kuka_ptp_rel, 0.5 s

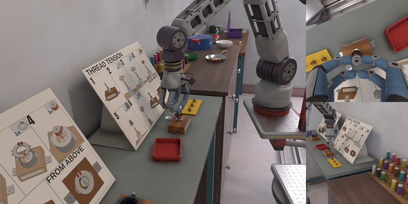R joints -35 23 98 0 60 -22, 761 315 72, 0 0 -100, 54 84 -1, 17, tips 18 -17 131, 18 16 131, -18 10 128, -18 -9 128. Torso joints 276. Base. Camera 729 1150 484, 12 -90 -41, -99 -10 -7

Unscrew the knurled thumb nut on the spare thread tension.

PTP_REL {A1 -1.53, A2 1.22, A3 -1.99, A4 0.21, A5 0.77, A6 -61.69}
GRIP(1.9)
SET_thumb({thumb_x 0.0, thumb_y 1.0, thumb_z -0.4})
SET_index({index_x 0.0, index_y -1.5, index_z -0.8})
SET_middle({middle_x 0.0, middle_y -1.6, middle_z -1.5})
SET_ring({ring_x 0.0, ring_y 1.1, ring_z -0.4})
